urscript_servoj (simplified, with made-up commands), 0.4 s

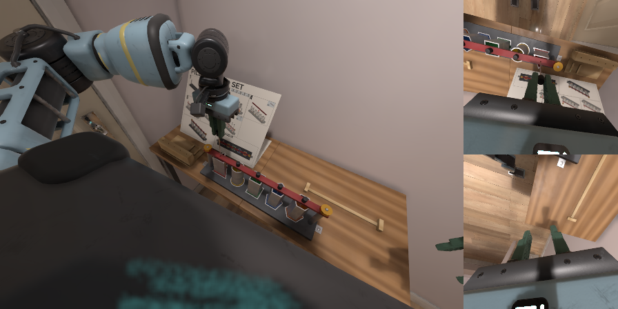R joints 116 72 -93 132 -83 93 -55, 339 -310 211, 0 0 -100, 91 41 0, 38. L joints 119 53 -95 117 100 -91 58, 414 236 228, 0 0 -100, 9 100 0, 13. Torso joints 485. Base. Head 28 51. Camera 123 36 552, 56 30 -77, 47 -88 0
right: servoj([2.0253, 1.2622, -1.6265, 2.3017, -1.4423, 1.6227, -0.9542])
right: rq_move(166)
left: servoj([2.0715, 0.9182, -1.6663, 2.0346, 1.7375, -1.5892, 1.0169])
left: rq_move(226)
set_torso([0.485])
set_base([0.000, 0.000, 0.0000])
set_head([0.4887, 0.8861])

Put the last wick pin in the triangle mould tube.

left: servoj([2.0612, 0.9189, -1.6706, 2.0364, 1.7261, -1.5813, 1.0169])
left: rq_move(239)
set_base([0.000, 0.000, -0.0001])
set_head([0.4867, 0.8861])
